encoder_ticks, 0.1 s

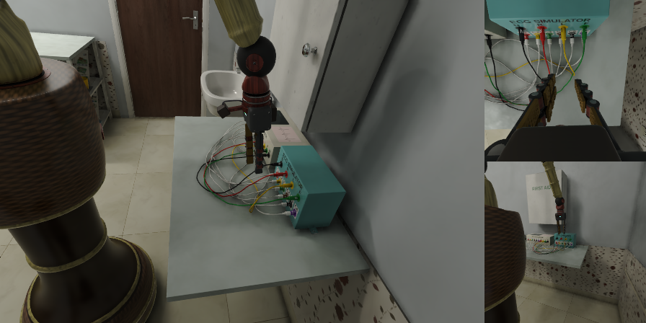R joints 34 32 29 89 4 22 -20, 554 -342 201, 14 -6 -99, -31 -95 1, 37. Torso joints 381. Base. Camera 207 -769 604, 46 66 -60, 86 -50 11
2434,2416,2373,3058,2097,2295,1824,37,381,0,0,2048

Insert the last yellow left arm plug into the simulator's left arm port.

2456,2322,2410,3166,2114,2253,1785,73,381,0,0,2048
